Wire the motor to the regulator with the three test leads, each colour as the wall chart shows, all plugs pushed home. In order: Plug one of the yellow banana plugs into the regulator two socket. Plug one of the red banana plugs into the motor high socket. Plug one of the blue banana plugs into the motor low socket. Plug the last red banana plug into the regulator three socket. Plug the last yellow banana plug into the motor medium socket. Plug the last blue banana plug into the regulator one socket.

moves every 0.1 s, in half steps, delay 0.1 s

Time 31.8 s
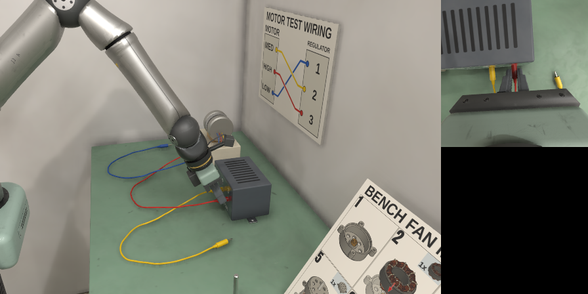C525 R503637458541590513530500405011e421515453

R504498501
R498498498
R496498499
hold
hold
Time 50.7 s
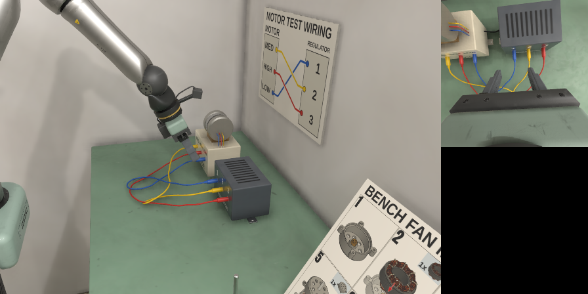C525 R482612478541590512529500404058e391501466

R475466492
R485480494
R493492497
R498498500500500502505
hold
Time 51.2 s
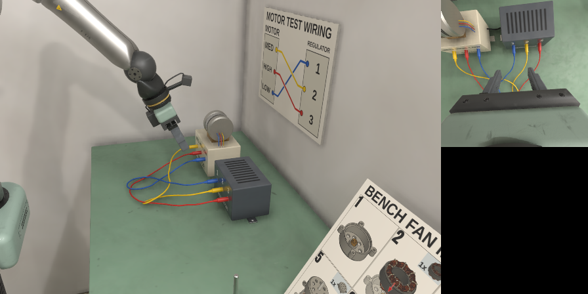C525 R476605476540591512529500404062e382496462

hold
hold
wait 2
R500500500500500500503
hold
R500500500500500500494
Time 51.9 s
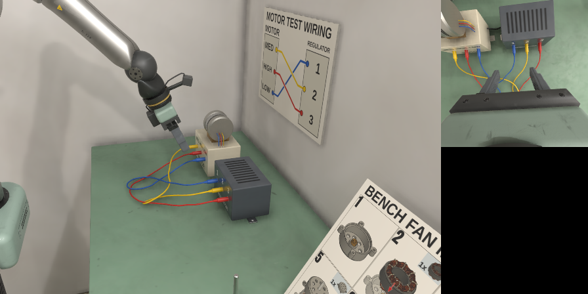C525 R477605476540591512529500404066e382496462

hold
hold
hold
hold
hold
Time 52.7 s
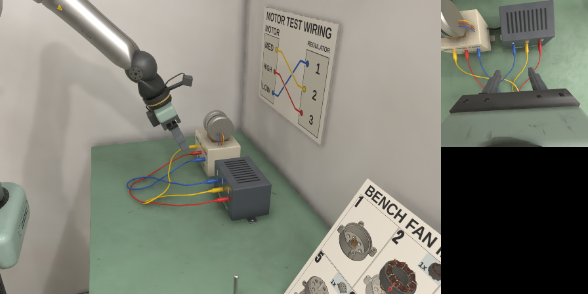C525 R477605476540591512529500404060e382496462

done
